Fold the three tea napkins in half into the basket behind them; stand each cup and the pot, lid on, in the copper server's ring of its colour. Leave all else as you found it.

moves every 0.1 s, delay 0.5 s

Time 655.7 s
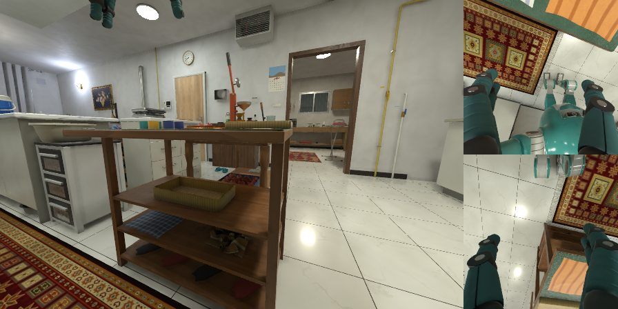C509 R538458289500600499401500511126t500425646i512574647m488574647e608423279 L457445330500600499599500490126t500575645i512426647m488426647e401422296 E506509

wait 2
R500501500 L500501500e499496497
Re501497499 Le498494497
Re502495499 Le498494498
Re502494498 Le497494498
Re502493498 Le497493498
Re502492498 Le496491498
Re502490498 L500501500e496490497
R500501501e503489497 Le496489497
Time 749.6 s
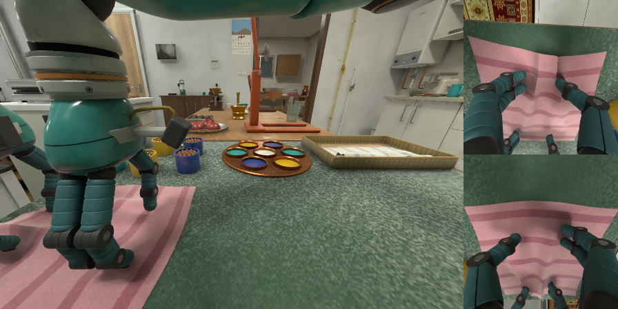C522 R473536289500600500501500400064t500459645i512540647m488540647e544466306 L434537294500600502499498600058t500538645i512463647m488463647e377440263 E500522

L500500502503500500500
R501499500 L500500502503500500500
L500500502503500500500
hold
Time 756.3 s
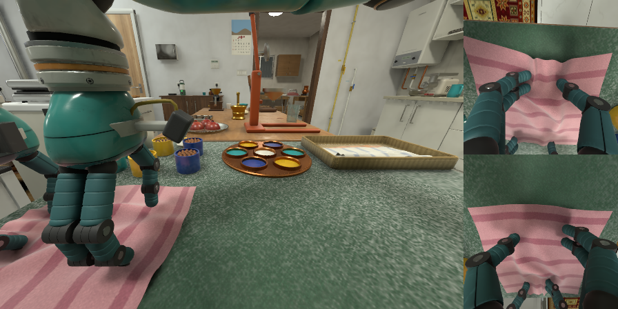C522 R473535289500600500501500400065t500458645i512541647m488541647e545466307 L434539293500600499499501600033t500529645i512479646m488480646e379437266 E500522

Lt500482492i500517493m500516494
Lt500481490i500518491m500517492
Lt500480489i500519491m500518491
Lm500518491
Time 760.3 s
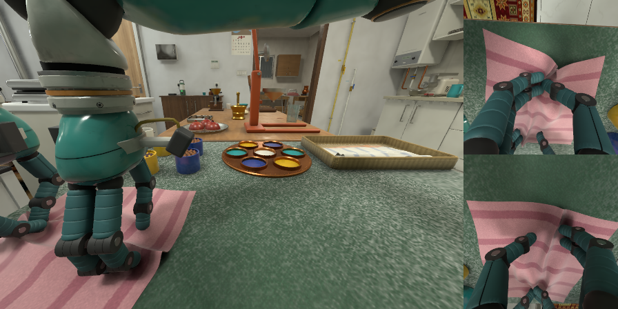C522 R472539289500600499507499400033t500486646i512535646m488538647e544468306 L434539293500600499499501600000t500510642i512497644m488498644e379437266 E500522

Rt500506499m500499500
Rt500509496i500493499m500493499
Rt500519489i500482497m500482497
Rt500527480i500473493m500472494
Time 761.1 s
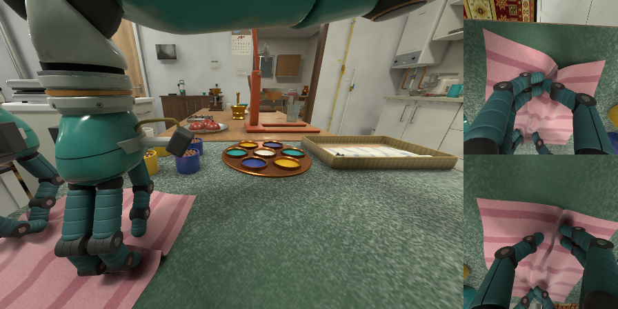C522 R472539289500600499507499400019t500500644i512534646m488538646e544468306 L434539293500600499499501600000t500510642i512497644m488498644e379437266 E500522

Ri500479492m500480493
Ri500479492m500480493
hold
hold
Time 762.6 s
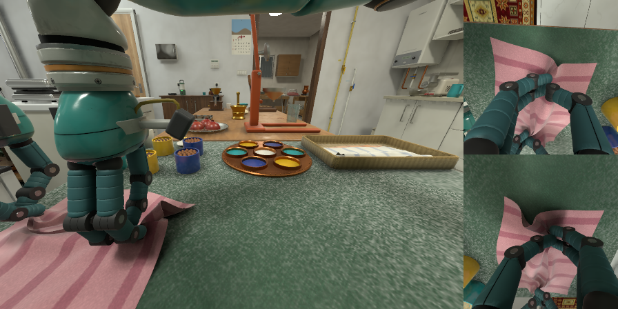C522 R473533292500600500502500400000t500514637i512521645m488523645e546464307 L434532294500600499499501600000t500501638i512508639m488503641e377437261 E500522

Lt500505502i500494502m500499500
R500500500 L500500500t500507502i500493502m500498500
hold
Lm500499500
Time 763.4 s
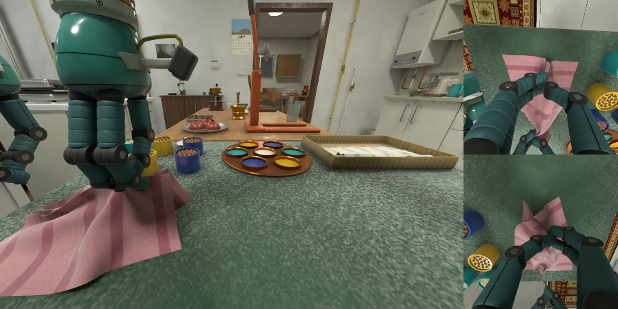C522 R474521296500600500501500400000t500514637i512521645m488523645e547459307 L434521295500600499499501600000t500501641i512504643m488499645e376435258 E500522

Lt500508503i500491504
Lt500508503m500497502
Lt500508503
Li500490504
Lt500509502m500496501
Li500489504m500496501
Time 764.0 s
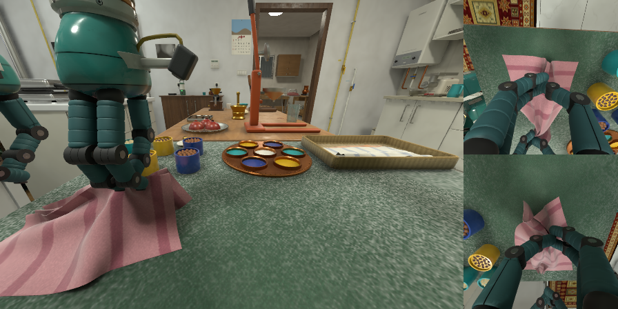C522 R474521296500600500501500400000t500513637i512521645m488523645e547459307 L434521295500600499499501600000t500502640i512504643m488499645e376435258 E500522

Li500489505
Lt500509503i500488505
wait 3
Lm500501500
hold
hold
Lm500501500
hold
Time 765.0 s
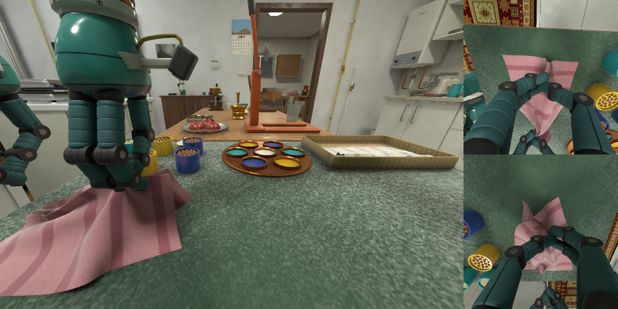C522 R474521296500600500501500400000t500514637i512521645m488523645e547459307 L434521295500600499499501600000t500504639i512505642m488495646e376435258 E500522

hold
Lm500501499
hold
Lm500502499
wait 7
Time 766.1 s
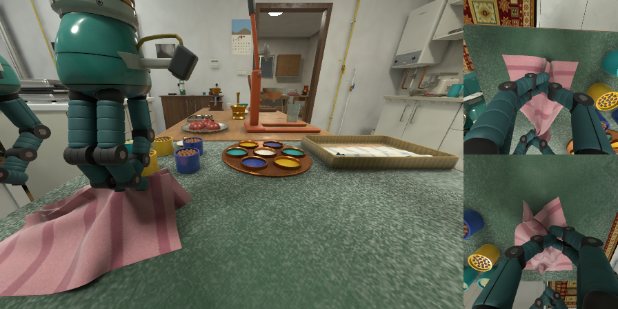C522 R474521296500600500501500400000t500514637i512521645m488523645e547459307 L434521295500600499499501600000t500504639i512505642m488497646e376435258 E500522

hold
hold
hold
hold
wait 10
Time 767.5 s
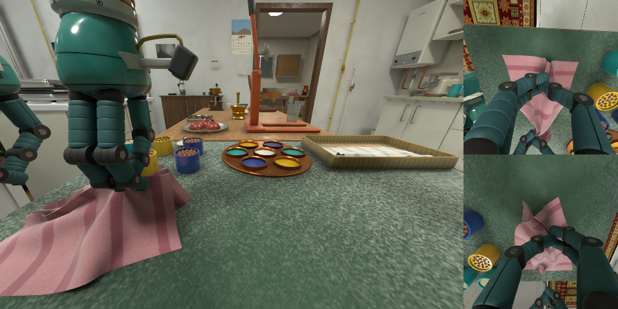C522 R474521296500600500501500400000t500514637i512521645m488523645e547459307 L434521295500600499499501600000t500504639i512505642m488497646e376435258 E500522

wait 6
L500501500t500510504i500485506m500499500
L500503501t500517505i500477507m500491501
L501505501t500524505i500473507m500483501
L501507502t500523503i500473504m500482500
L501509502t500511501i500484500
L501510502i500492499
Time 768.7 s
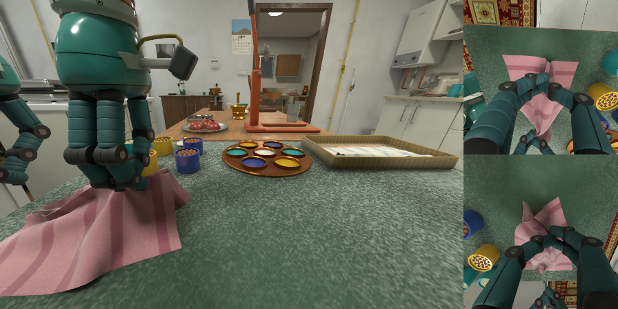C522 R474521296500600500501500400000t500513637i512521645m488523645e547459307 L434521295500600499499501600000t500504639i512505642m488497646e376435258 E500522

L501510502t500499501i500498499
L501511502t500498501
L501511503t500498501i500501500
L501510503t500498501i500501500
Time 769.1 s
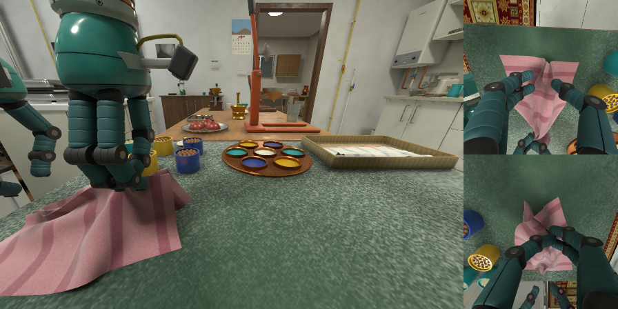C522 R474521296500600500501500400000t500513637i512521645m488523645e547459307 L435524296500600499499501600033t500528644i512476648m488480646e377435260 E500522

L501509502
L501508502i500502499
L501506501t500499500
hold
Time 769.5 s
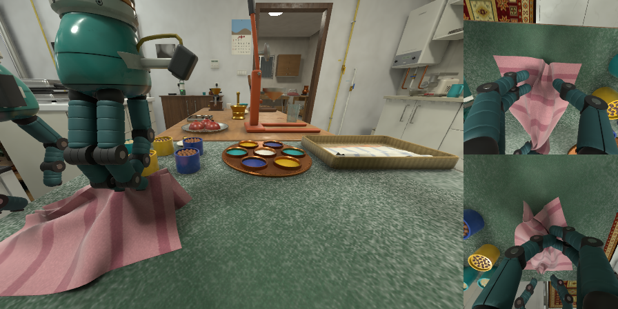C522 R474521296500600500501500400000t500514637i512521645m488523645e547459307 L435529297500600499499501600034t500527645i512474647m488477646e378436263 E500522

L500501501t500499500
Lt500499500i500501500
L500500500
hold
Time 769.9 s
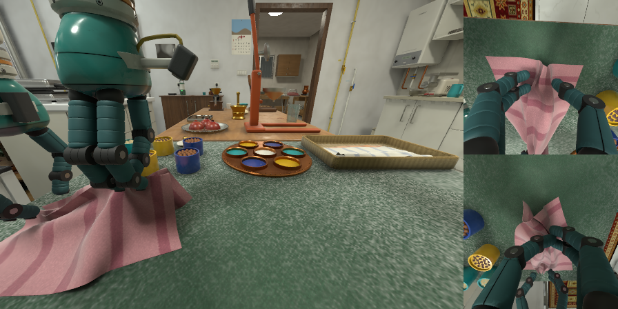C522 R474521296500600500501500400000t500513637i512521645m488523645e547459307 L436532298500600499499501600032t500526645i512476647m488477646e379438266 E500522

L500501500
L500505500
L501509500
L500511501
L500511501
L500509501e503500505
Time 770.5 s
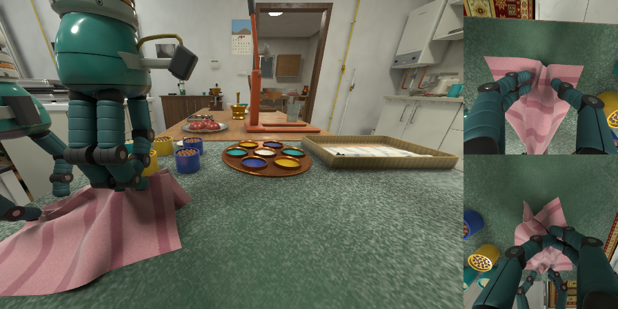C522 R474521296500600500501500400000t500514637i512521645m488523645e547459307 L436533298500600499499501600030t500524645i512477646m488477646e379438266 E500522

L500506500
L500504500
L500504500
L500503500
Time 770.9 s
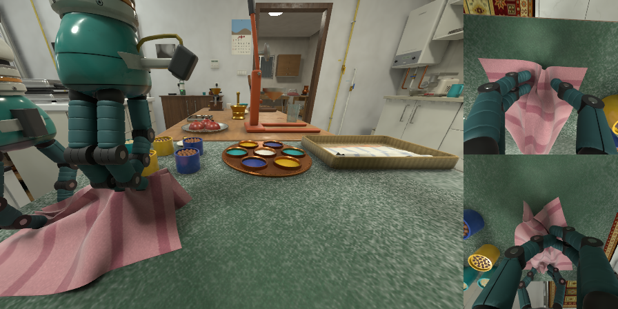C522 R474521296500600500501500400000t500514637i512521645m488523645e547459307 L436537298500600499499501600030t500524645i512477646m488477646e380439268 E500522

hold
hold
Lt500506501i500494501m500494501
Lt500517500i500483500m500486500
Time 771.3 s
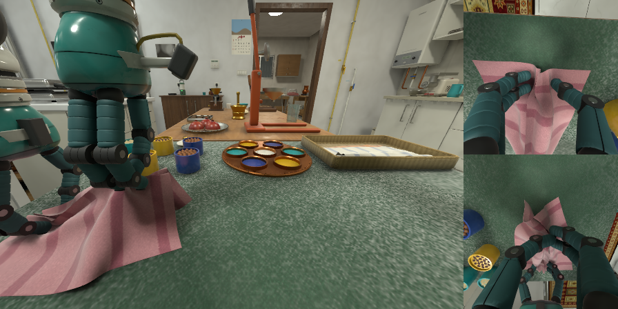C522 R474521296500600500501500400000t500513637i512521645m488523645e547458307 L436539298500600499499501600030t500524645i512477646m488477646e381439269 E500522

Lt500529499i500471499m500478500
Lt500539497i500460498m500467499
Lt500535496i500457496m500463498
Lt500513499i500464494m500466496
Lt500498501i500484496m500475495
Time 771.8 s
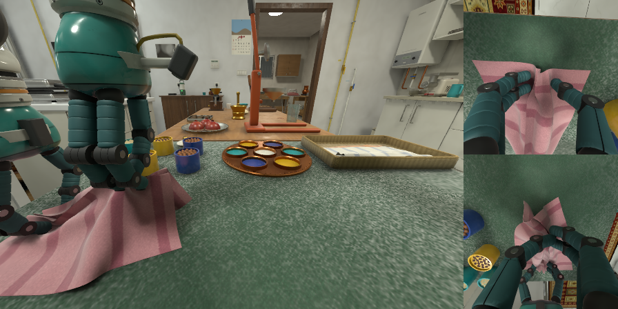C522 R474521296500600500501500400000t500514637i512521645m488523645e547459307 L436539298500600499499501600032t500525645i512476646m488475646e381439270 E500522

L500501499t500492502i500507502
Lt500492503i500516505m500505502
Lt500493502i500515504m500513504
Lt500486502i500510503m500515505
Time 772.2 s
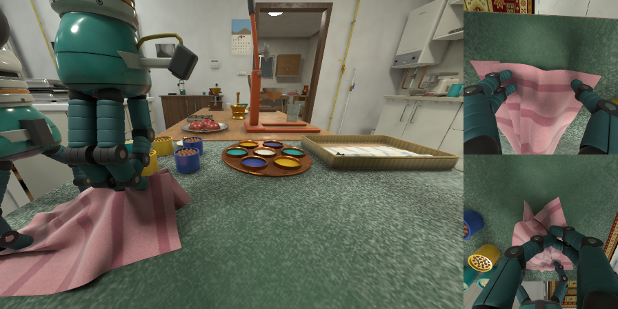C522 R474521296500600500501500400000t500514637i512521645m488523645e547459307 L436539298500600499499501600110t500566643i512434645m488443646e381439270 E500522

Lt500474501i500516503m500520504
Lt500462498i500526503m500527503
Lt500460495i500530501m500530501
Lt500472495i500524500m500522500
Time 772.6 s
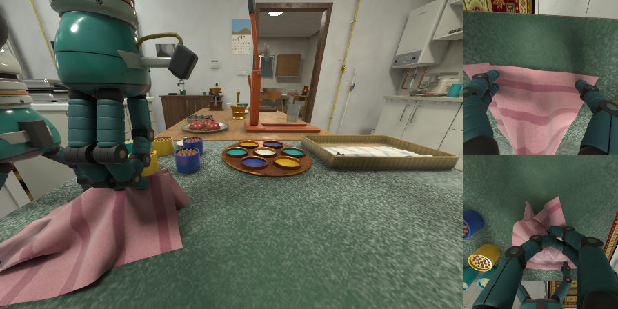C522 R474521296500600500501500400000t500513637i512521645m488523645e547458307 L436539298500600500499500600114t500564645i512436645m488429644e381439269 E500522

Lt500492498i500516499m500514499
Lt500537503i500485498m500483498
Lt500539504i500480498m500478497
Li500479497m500477496
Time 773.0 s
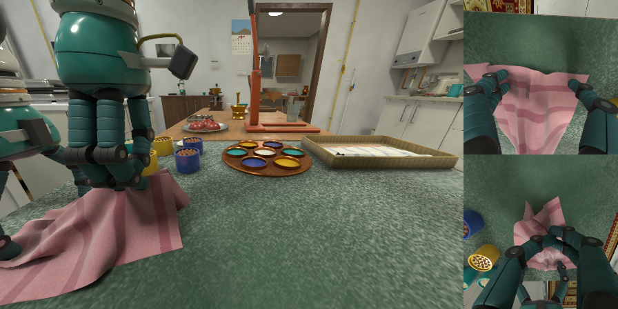C522 R474521296500600500501500400000t500514637i512521645m488523645e547459307 L436538298500600499499501600073t500539645i512448648m488449648e381439269 E500522

Lt500529499i500491498m500492498
Lt500523497i500501500m500501500
Lt500519497i500505501m500505502
Lt500512497
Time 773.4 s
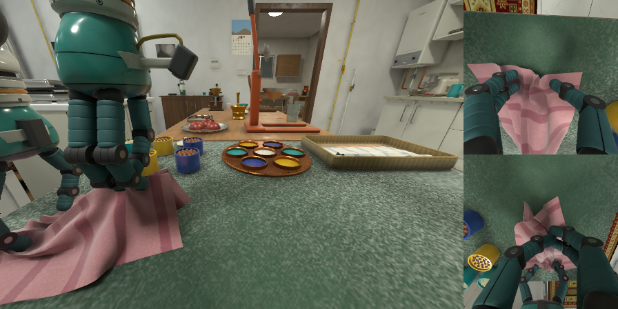C522 R474521296500600500501500400000t500514637i512521645m488523645e547459307 L436539298500600498499502600064t500533645i512452647m488452648e381439270 E500522

Li500505501m500503501
Lt500499500i500505501
Lt500491502i500505501m500504500
L500499501t500490503i500506502m500504501
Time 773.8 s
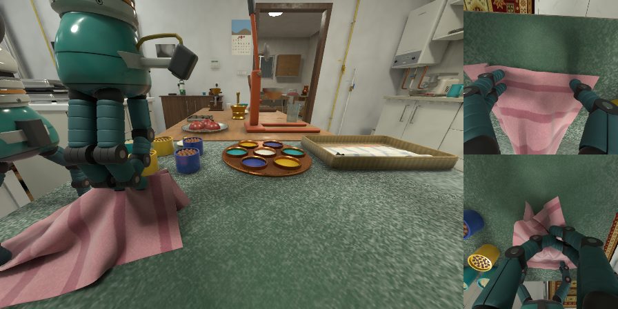C522 R474521296500600500501500400000t500513637i512521645m488523645e547459307 L436539298500600500499500600105t500561645i512438645m488438645e381439270 E500522

L500492499t500491502m500504501
L501489498t500493501i500505501
L501493499t500497501i500500499m500499500
Lt500500501i500498499
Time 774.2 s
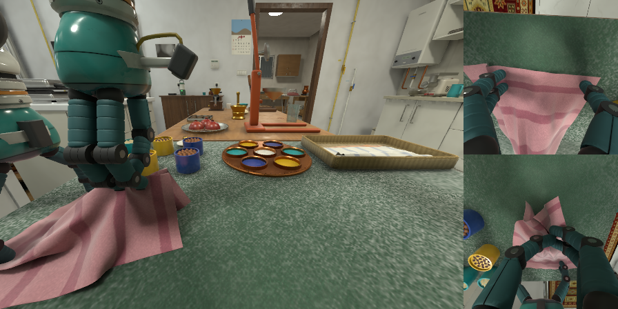C522 R474521296500600500501500400000t500514637i512521645m488523645e547459307 L436539298500600499499501600112t500569643i512439646m488439646e381439270 E500522

Lt500501500
Li500498500
hold
L500500499t500493500i500507500m500506500
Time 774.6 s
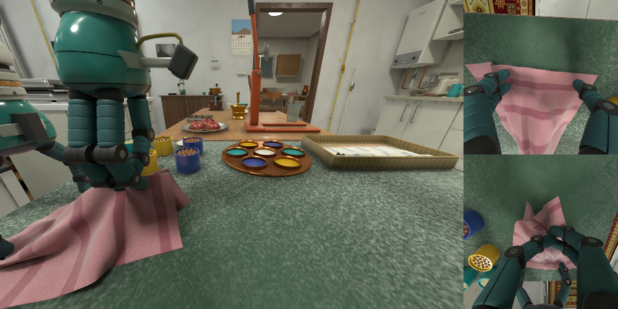C522 R474521296500600500501500400000t500514637i512521645m488523645e547458307 L436536297500600499499501600097t500559645i512445647m488443647e380438268 E500522

L501499498t500487500i500512500m500511500
L501498497i500512500m500511500
L502497495i500512500m500511500
L503497494t500496500i500512500m500512500
L504498493t500496500i500512500m500512500
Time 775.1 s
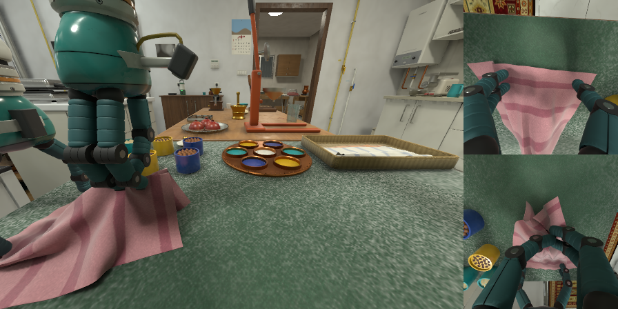C522 R474521296500600500501500400000t500513637i512521645m488523645e547458307 L436536297500600499499501600100t500559646i512442647m488442647e380438268 E500522

L504499493t500494500i500505500m500511500
L503499492t500492500i500505500m500505500
L503500493t500490500m500504500
L504501493t500494499i500507499m500506499
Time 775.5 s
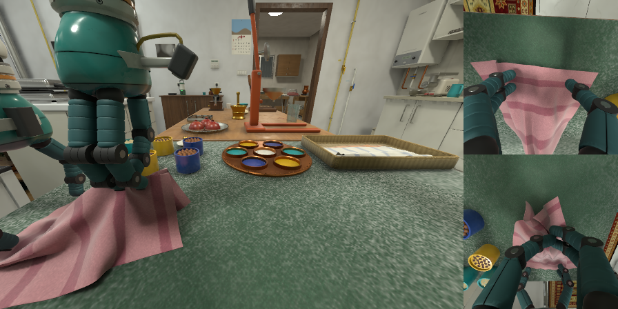C522 R474521296500600500501500400000t500514637i512521645m488523645e547459307 L437535295500600499499501600074t500547646i512457647m488455647e380438267 E500522

L504501493t500499500i500502500m500502500
L502501495t500495499i500504499m500504499
L501502496t500498500i500499500m500499500
L501504498
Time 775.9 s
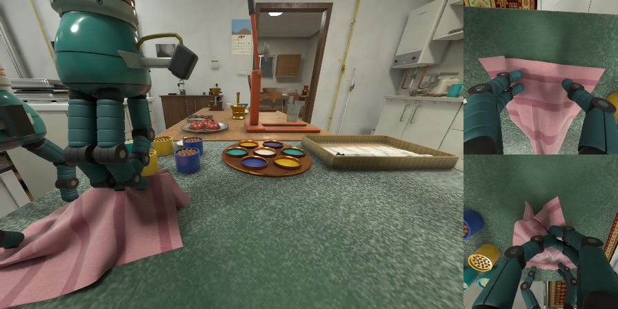C522 R474521296500600500501500400000t500514637i512521645m488523645e547459307 L438534292500600499499501600057t500540646i512465647m488466647e380438267 E500522

L500506500
L500506500
L500506500m500499500
L500505500e502499503
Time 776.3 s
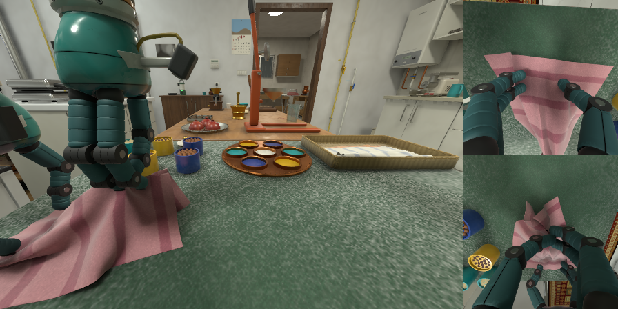C522 R474521296500600500501500400000t500513637i512521645m488523645e547459307 L440535290500600499499501600047t500534645i512470646m488470646e380438267 E500522

L500504500
L500503500
L500503500
hold
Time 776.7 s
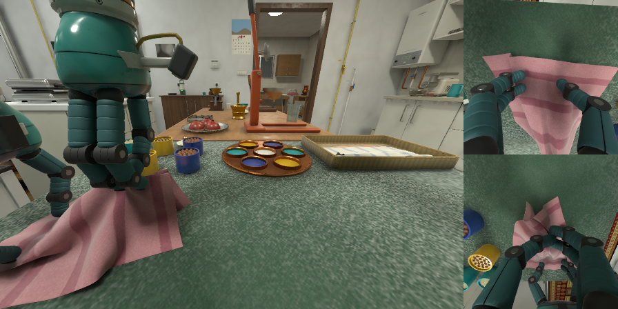C522 R474521296500600500501500400000t500514637i512521645m488523645e547459307 L440537290500600499499501600047t500533645i512469646m488469646e380439269 E500522

hold
Li500499501m500499501
Lt500500501
Lt500496501i500504501m500504501
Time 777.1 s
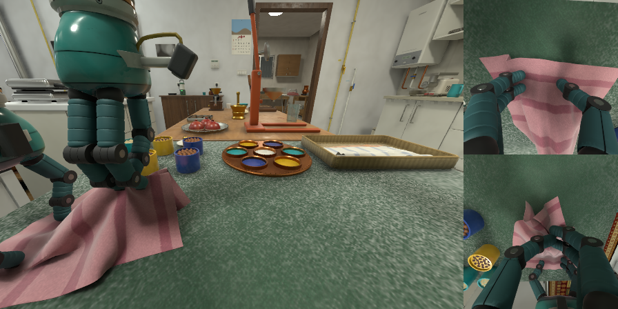C522 R474521296500600500501500400000t500513637i512521645m488523645e547458307 L440539290500600499499501600048t500533645i512468646m488468646e381439270 E500522

Lt500495500i500505500m500505500
Lt500495500
Lt500494500i500506500m500506500
Lt500499500i500501500m500505500
Lm500505500
Lm500505500
Lm500505500
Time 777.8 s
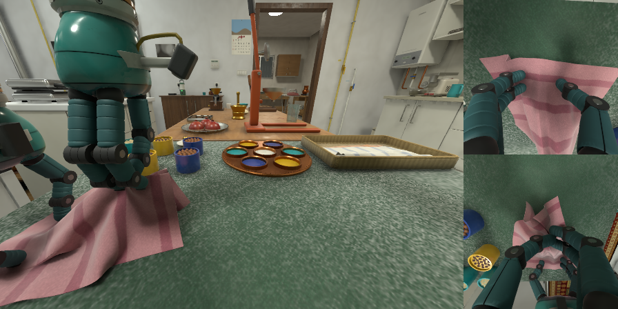C522 R474521296500600500501500400000t500514637i512521645m488523645e547459307 L440538290500600499499501600045t500532646i512469647m488471647e381439270 E500522

Lm500506500
hold
Lt500498499m500502499
Lt500483496i500511498m500512496
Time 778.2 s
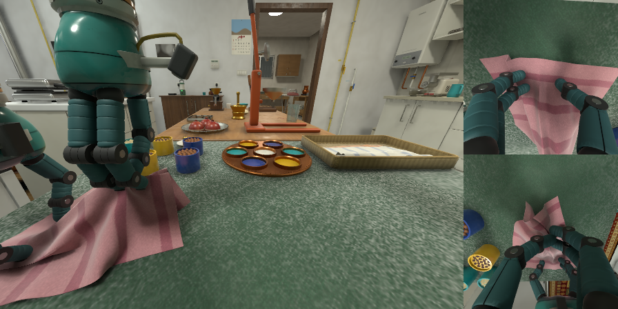C522 R474521296500600500501500400000t500514637i512521645m488523645e547459307 L440538290500600500499500600042t500532646i512469647m488476647e381439270 E500522

Lt500471490i500521494m500522492
Lt500466485i500528491m500527489
Lt500474487i500525491m500522490
Lt500484493i500517494m500516494
Li500511497m500517494
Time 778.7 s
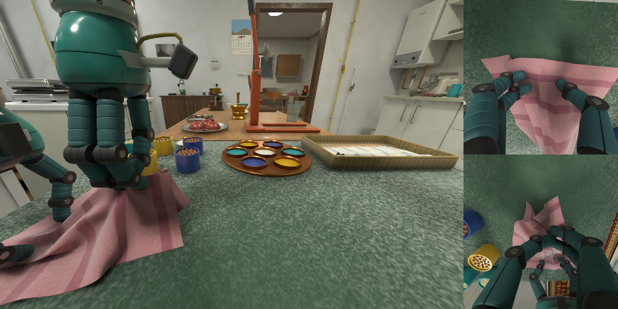C522 R474521296500600500501500400000t500513637i512521645m488523645e547459307 L440538290500600499499501600041t500531646i512470647m488477647e381439270 E500522

Lt500485493i500512496m500519493
Lt500483491i500513495m500520491
Lt500482490i500514494m500521490
Lt500481489m500521489
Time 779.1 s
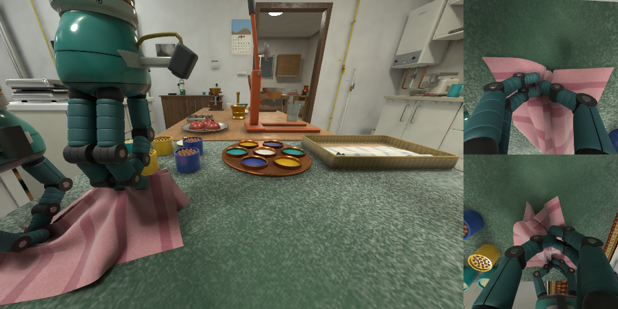C522 R474521296500600500501500400000t500514637i512521645m488523645e547458307 L440539290500600499499501600000t500505637i512493640m488495641e381439270 E500522

Lt500480489i500514493m500522489
Lt500480488
Li500515492
L500500500t500479487m500523488
L500498500
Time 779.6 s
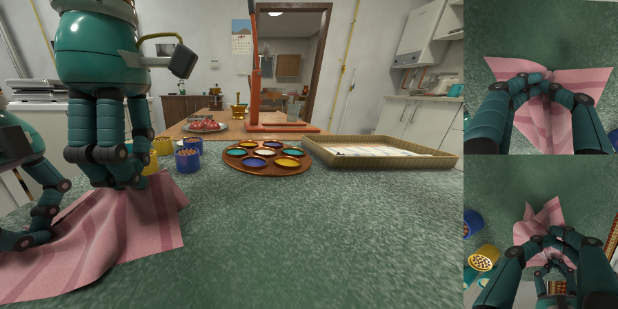C522 R474521296500600500501500400000t500513637i512521645m488523645e547458307 L440539290500600499499501600000t500506640i512494642m488496644e381439270 E500522

L500496500i500515492
L500492500
L500489501m500524487
L500488501i500516492
L500489501
L500489501t500478487
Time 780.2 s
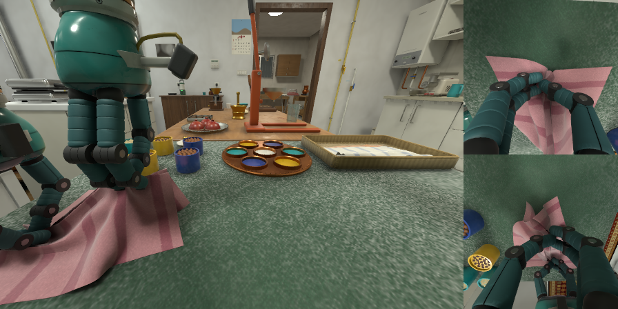C522 R474521296500600500501500400000t500514637i512521645m488523645e547458307 L440538290500600499499501600000t500505641i512495643m488496645e381439269 E500522

L500490501
L500493501t500478486
L500496501t500478486i500516491
Lm500525486
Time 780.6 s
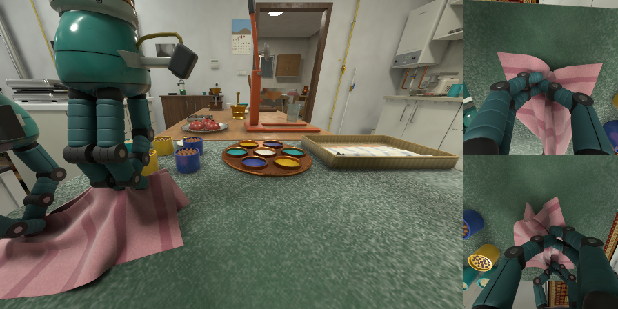C522 R474521296500600500501500400000t500514637i512521645m488523645e547458307 L440533290500600499499501600000t500506641i512495643m488496645e380437267 E500522

hold
hold
hold
hold
